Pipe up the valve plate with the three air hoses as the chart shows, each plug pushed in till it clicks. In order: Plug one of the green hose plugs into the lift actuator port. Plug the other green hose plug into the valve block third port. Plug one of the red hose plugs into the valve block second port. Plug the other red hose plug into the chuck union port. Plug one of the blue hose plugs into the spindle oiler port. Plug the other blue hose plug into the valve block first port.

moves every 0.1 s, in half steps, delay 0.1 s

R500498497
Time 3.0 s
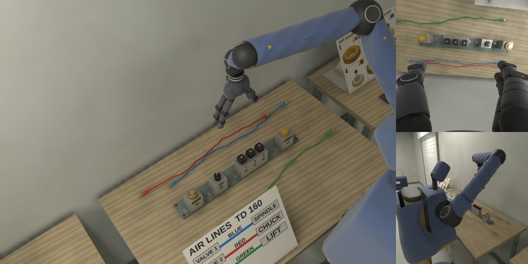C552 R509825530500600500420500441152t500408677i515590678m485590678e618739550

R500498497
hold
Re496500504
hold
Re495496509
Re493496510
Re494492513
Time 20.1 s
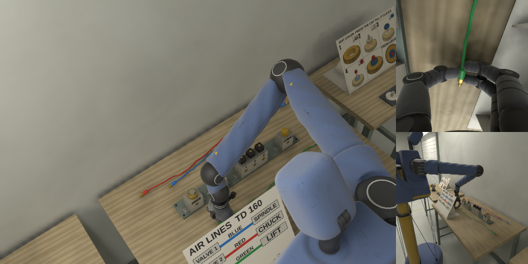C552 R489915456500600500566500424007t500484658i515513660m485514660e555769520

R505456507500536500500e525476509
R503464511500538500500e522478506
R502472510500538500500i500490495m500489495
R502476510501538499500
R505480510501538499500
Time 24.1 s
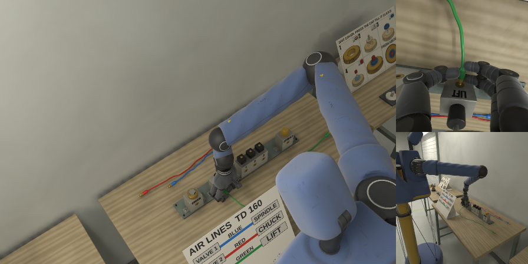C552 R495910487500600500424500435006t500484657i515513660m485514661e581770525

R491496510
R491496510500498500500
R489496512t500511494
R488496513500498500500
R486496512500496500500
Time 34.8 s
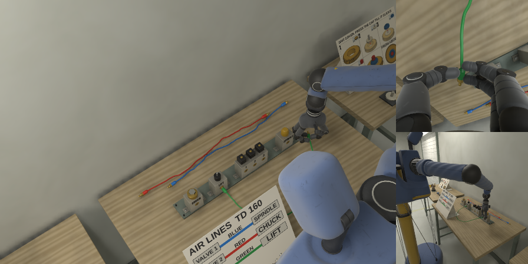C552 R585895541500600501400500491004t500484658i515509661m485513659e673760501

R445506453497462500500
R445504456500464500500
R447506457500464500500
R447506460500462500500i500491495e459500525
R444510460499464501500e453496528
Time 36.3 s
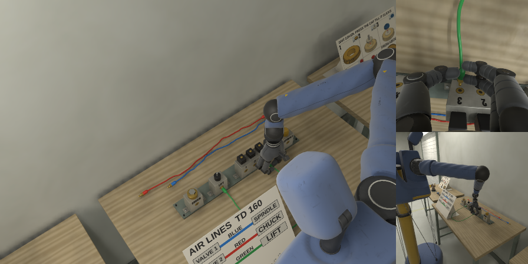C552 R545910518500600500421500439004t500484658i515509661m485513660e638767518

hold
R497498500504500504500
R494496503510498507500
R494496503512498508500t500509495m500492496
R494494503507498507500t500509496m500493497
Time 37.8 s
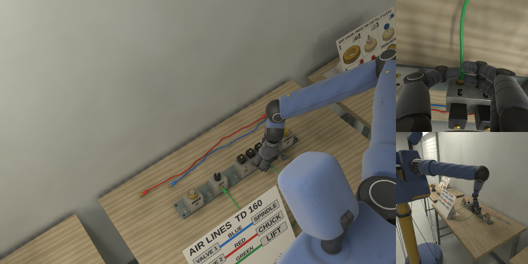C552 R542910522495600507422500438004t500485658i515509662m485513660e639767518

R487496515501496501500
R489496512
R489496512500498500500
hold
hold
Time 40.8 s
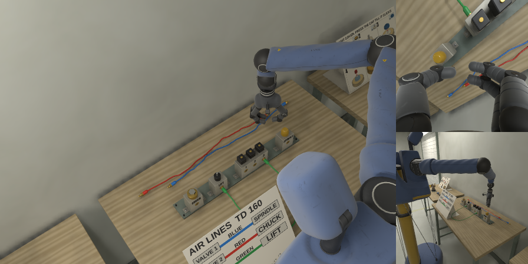C552 R545880563508600497403509523023t500477658i515522660m485522660e628752521

R498504579503538497500e443498513
R498508577501538499500e440514513
R499516572500538497500
R499528572500538497500
R499546569500538497500
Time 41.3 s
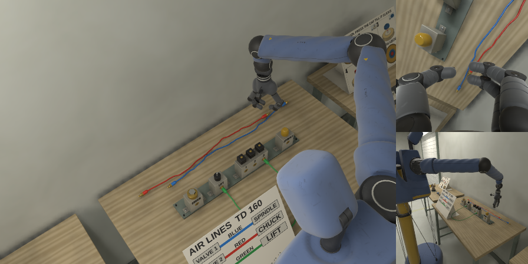C552 R545883582509599493415511552023t500477658i515522660m485522660e617753523

R499562561500538497500
R500576548501536499500
R499586534503530497500
R500590524501524499500e428574497
R498582511501514499500
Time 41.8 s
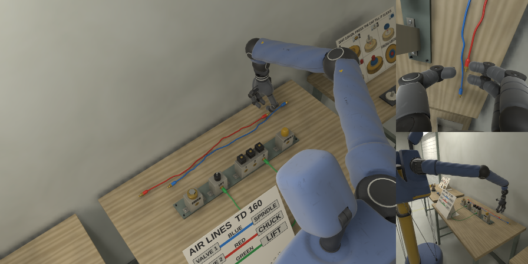C552 R545902596509599489436514575023t500477658i515522660m485522660e599768525

R501566501
R501536496
R503512494
hold
hold
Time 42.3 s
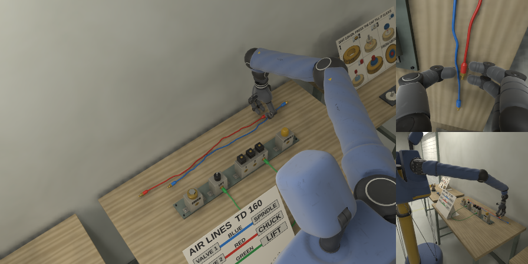C552 R545914598509599488439515578023t500477658i515522660m485522660e591778524

hold
hold
hold
R500496494
hold
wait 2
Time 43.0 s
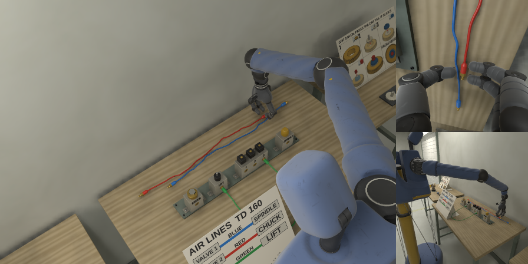C552 R545914598509599489439514578023t500477658i515522660m485522660e592778524

R498498496
R497502497
R499506499
R500508497
R501508496
R500508494501500501500
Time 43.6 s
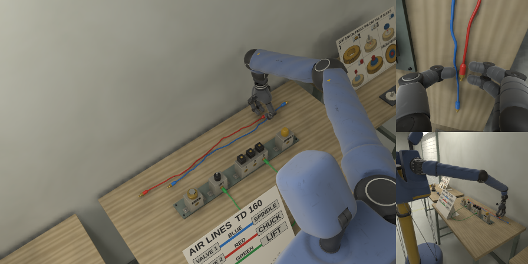C552 R545916598509599489439514578023t500477658i515522660m485522660e590779524

R501508496
R500506497
R496502502
R492498503
R490496505
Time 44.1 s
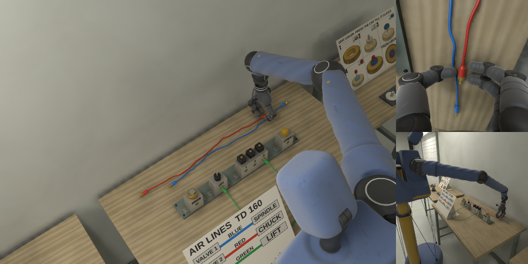C552 R544919598508599489439514578023t500477658i515522660m485522660e588781524

R493494505
R495496506
R495496506
R493496505
R496496502
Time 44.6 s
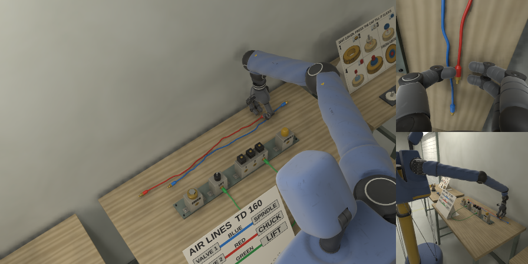C552 R542918601508599489439514578023t500477658i515522660m485522660e583783523

R497498497
R501502496
R501506496
R501508496
R500510494
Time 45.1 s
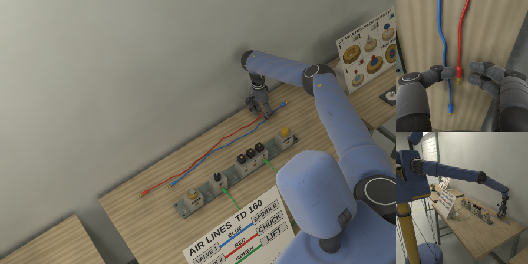C552 R542920602508599489439514578023t500477658i515522660m485522660e581785523

R500494494
hold
hold
hold
hold
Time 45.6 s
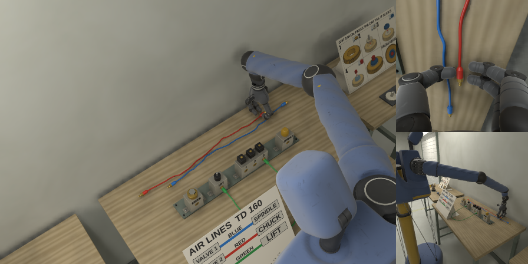C552 R542920602508599489439514578023t500477658i515522660m485522660e582784523

hold
Ri500499500m500499500
R501500496t500504500i500495500m500495500
R503502497
Rt500504500i500495500m500495500
Rt500498500i500495500m500495500
Ri500495500m500495500
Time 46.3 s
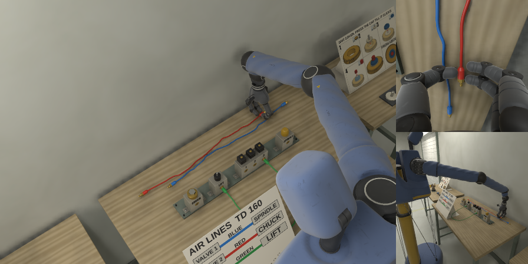C552 R542920602508599489439513578013t500481658i515516660m485516660e581785523

Ri500495500m500501500
Ri500495500m500502500
Ri500495500
Rt500502500i500499500
Rt500507498i500498498m500497499
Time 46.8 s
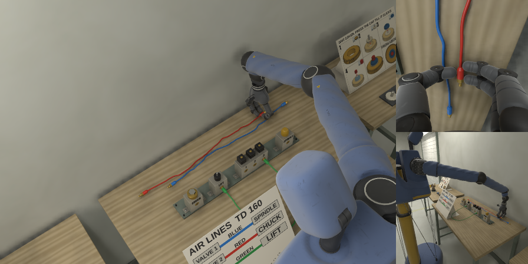C552 R542921602508599489439514578012t500478658i515510660m485515659e581785523

Rt500511496i500495497m500493498
Rt500513494i500492495m500490496
Ri500491496m500490496
hold
R503496494t500511495m500490496
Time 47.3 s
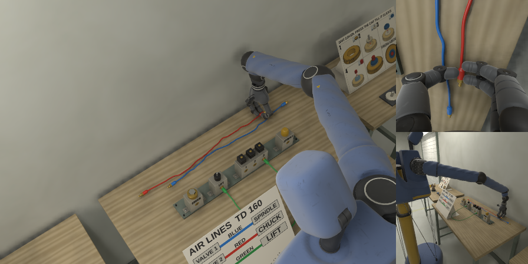C552 R542921602508599489439514578006t500483658i515509659m485513659e581785523

R504496493i500490495
Rt500512494
hold
Rt500510495i500492496m500491496
Rt500507497i500493497m500493498
R500484494t500505498i500495498m500495498
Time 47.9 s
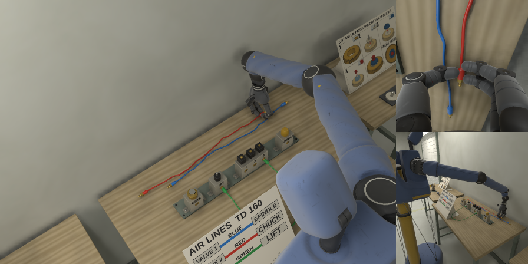C552 R542920602508599489439514578005t500483658i515509660m485513660e582785523

R501460493t500503499i500496499m500496499
R498432490500498500500
R493412483499492499500t500504498i500496497m500496498
R482400475497484497500i500496497m500496498
R474394469497478497500e496438507
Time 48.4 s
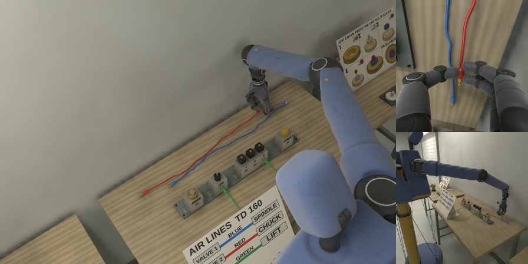C552 R541906600509599490436514575005t500483659i515508661m485513660e590773525

R467398459496472496500t500505498i500495497m500495498e489434503
R461404448496470496500e487436502
R453422433496468496500e482434500
R445438421496466496500t500506497i500494496m500494497e470438497
R442462407495464493500
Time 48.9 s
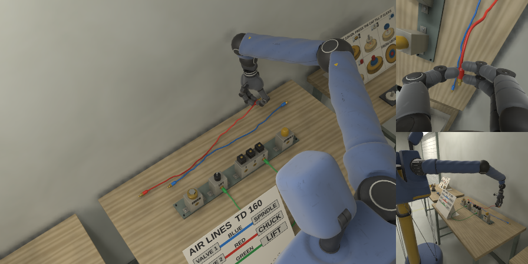C552 R531883588514599491419517556005t500483659i515508661m485512661e591752525

R440476402497466494500t500507496i500493496
R438486401496468496500
R441492401496470496500t500508496m500493497e462490498
R438490401497470494500e450482495
R437490400498470496500t500509495i500492495m500492496e440466492
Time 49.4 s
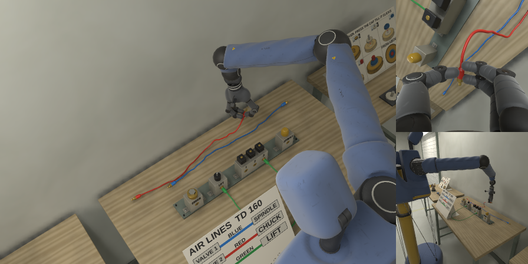C552 R516879563521598494407521530004t500483659i515508661m485512660e585746524

R441492398498468496500e439468490
R445490397498468496500e441474490
R459492393498468496500t500511494i500491494m500491495
R476494389498466496500
R499498388498466496500
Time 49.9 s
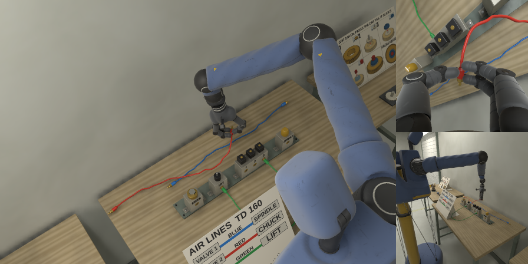C552 R502877537525597501403525501004t500483659i515508661m485512661e574738522

R517500389498468496500t500512494i500490494m500489495e490492496
R531502391500470494500e499492499
R543504393500470494500t500513493i500489494m500489494e503496500
R552508398500468494500e503498500
R557516404500466494500e500502500
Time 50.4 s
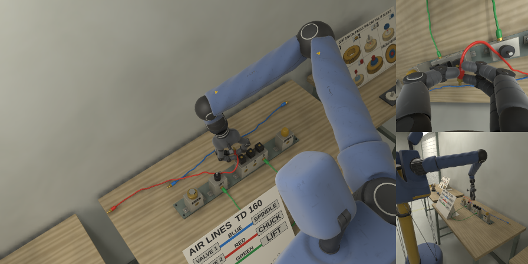C552 R510878509528596509408529474004t500484659i515508661m485512661e573735522

R559534426500464494500
R559560459500464494500
R556578494500468494500
R552584526501474496500
R547580543500482497500e547566513
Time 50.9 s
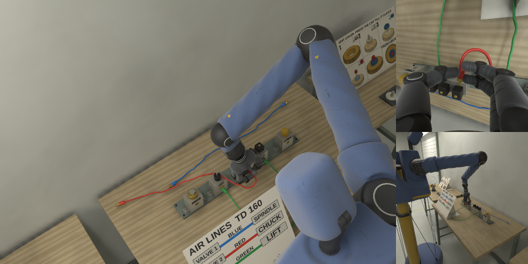C552 R525892498528594518422533447004t500484659i515508661m485512661e575745523

R545570546e554560511
R540556542e547544508
R531542534e531528504
R521526522e524522503
R509510508500498500500e517510502
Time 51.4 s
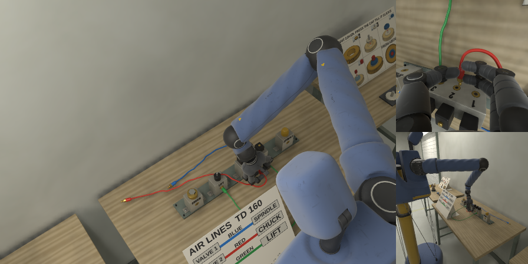C552 R535909509528594519425534443004t500484659i515508661m485512661e584755525

hold
Rt500512493m500489494
Rt500510495i500491495m500491496
hold
R500496497503500500500
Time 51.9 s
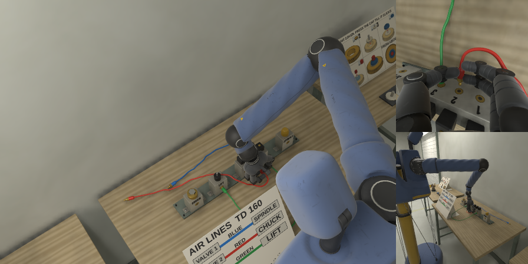C552 R536910510528594519426534442004t500484659i515508661m485512661e585755525

R497496500
hold
R499498499
hold
hold
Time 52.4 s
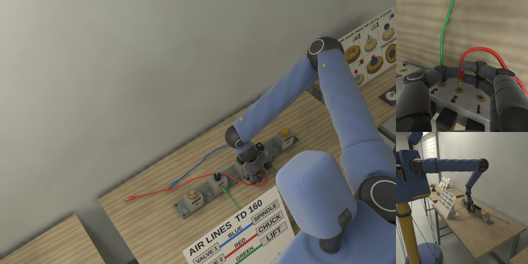C552 R535910511528594520426534443004t500484659i515508661m485512661e584755525

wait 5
R497496500503500503500
R492494503504500504500
R492494503504500504500
R492494506
R493496507501498501500
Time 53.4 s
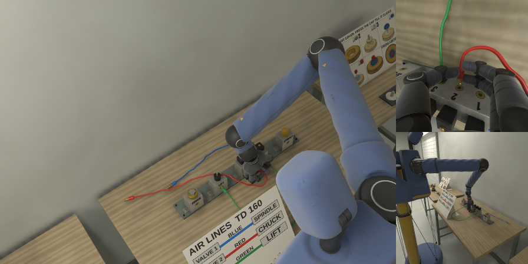C552 R534909511526594522425534443004t500484659i515508661m485512661e584755525

R493496507
R495498506
R492498506
R490498508t500511494i500490494m500490495
R492498509t500512493i500489493m500489494
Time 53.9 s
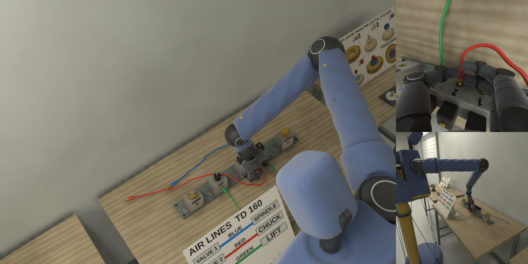C552 R533909514525594523425534443004t500484659i515508662m485512661e584755525

R491498510t500514492i500488493m500488494
R491496510
R489496512
R488498513503498500500
R488498513501496499500
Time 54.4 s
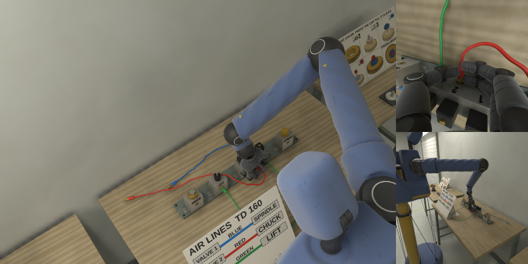C552 R531909515525594523425534443003t500484659i515508662m485512661e584755525

R489498512500496500500
hold
R489498512501498501500
hold
hold
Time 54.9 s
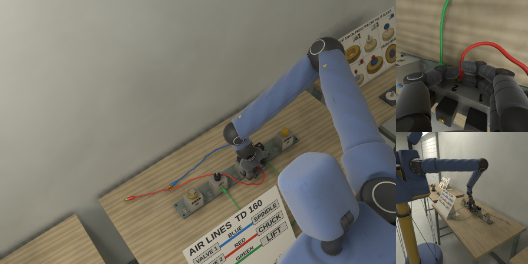C552 R531909516525594524427534441003t500484659i515508662m485512661e584755525

R491498510t500513492i500489493m500489494
R492498506t500507495i500496495m500495496
R494498503t500499498i500507498m500504498
R497498500t500494499i500513499m500510499
R500496497t500493500i500513499m500510500
R501496493t500493501i500509500m500510501
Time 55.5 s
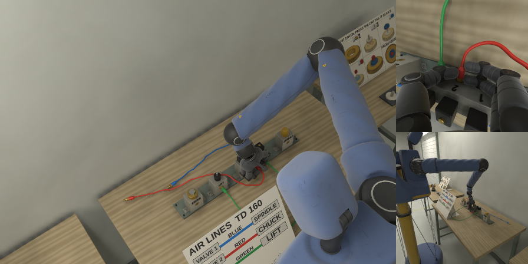C552 R531910516524594524427534441013t500480658i515517660m485516658e584755525

R500494492t500498501i500503501m500508502e496494499
R501492490m500506501e496494499
R499474483t500501500i500499500m500501501
R496452478499498499500m500498500
R492428474496494499500m500497500
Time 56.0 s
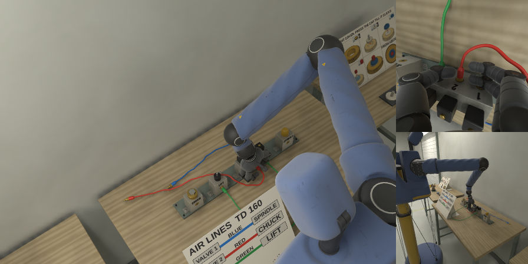C552 R531905513524594524427534440024t500477659i515522660m485524660e584751525

R485410475493488499500e517444496
R471400482493484499500e508434494
R452402484494480500500m500499500e501436493
R428422484494478503500e481454491
R410444483494476503500e461468492
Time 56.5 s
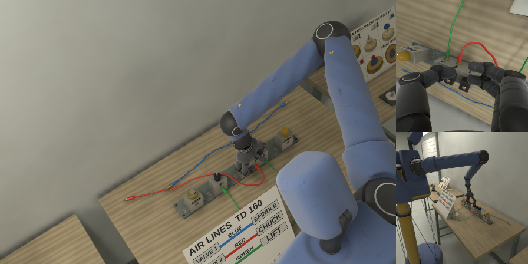C552 R523884509520595523436530430022t500477659i515521660m485522660e586738523

R397468482494474503500e444488493
R392486483493474505500e437498492
R392496483493476505500e437504492
R392496483493476505500e436508490
R391498480494476503500e430510488
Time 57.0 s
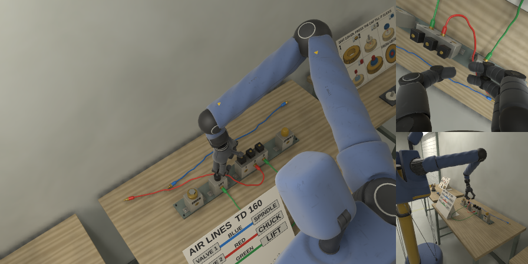C552 R493878505511597520454523414022t500477659i515521660m485522660e566734520

R391500480496478504500e431512486
R390500481496478504500e433516485
R392498483494478503500e433512482
R392500483493478505500e432510479
R392500483493478505500
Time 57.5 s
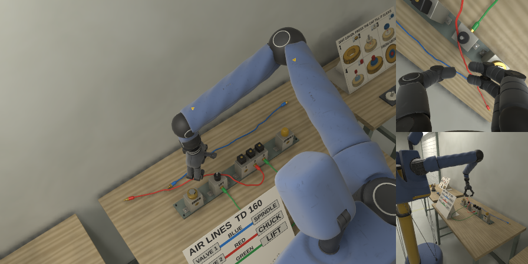C552 R467879501506598517470518406022t500477659i515521660m485522660e550736516

R390500481494478503500
R390498481494478503500
R390498481494478503500e425516467
R392498483494478503500e423516463
R390500481494478503500e421518459
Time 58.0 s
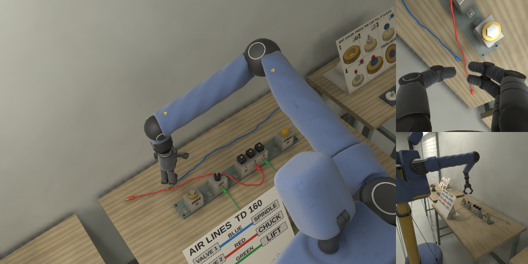C552 R435880497502599511492511401022t500477659i515521660m485522660e526739506

R392500483494476503500
R392504483493474502500
R393510484493474502500
R396526484494476500500
R404544484496478502500
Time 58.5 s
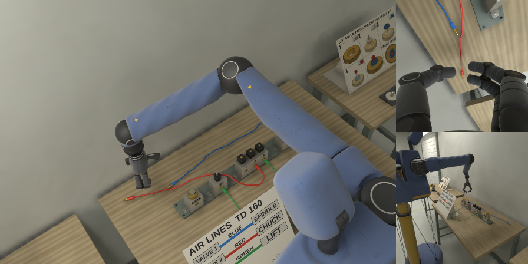C552 R407883493500600504514504401022t500477659i515521660m485522660e505746492

R421566486496478502500e422568435
R440584489497480500500e429580438
R456592492497484500500e449604446
R473594494499490501500e464608459
R489586498500494503500e482602473
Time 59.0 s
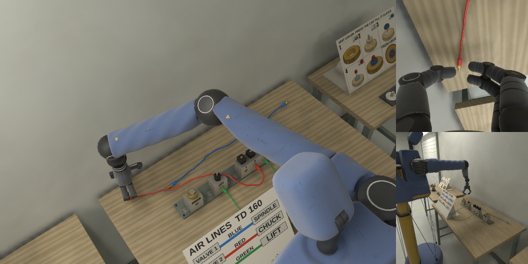C552 R391904490501600499530499404022t500477659i515521660m485522660e489768478

R499568499e491582481
R504538498
R503512497
hold
hold
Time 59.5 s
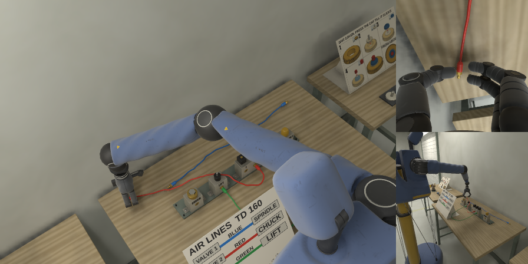C552 R390914490500600500531500405022t500477659i515521660m485522660e489777476

hold
hold
R503500497
R504500498
hold
hold
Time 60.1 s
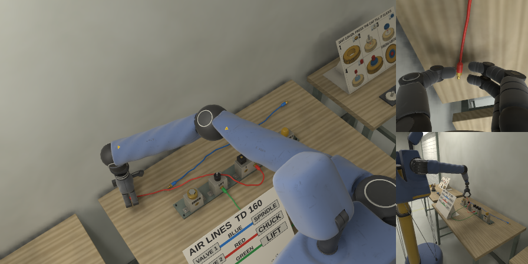C552 R391914491499600500531500405022t500477659i515521660m485522660e489777477

hold
R501500499
R501502501
R500506503
R500508503501502499500
R501508501
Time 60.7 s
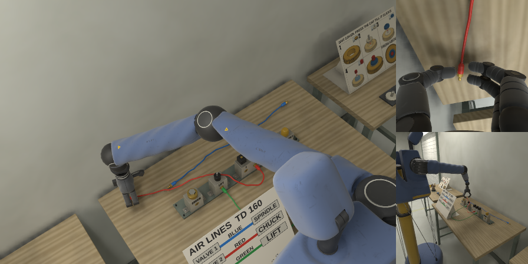C552 R391916492500600500530500405022t500477659i515521660m485522660e488779476

R501508499500500500500
R501508499
R501510499
R501508499
R501508499
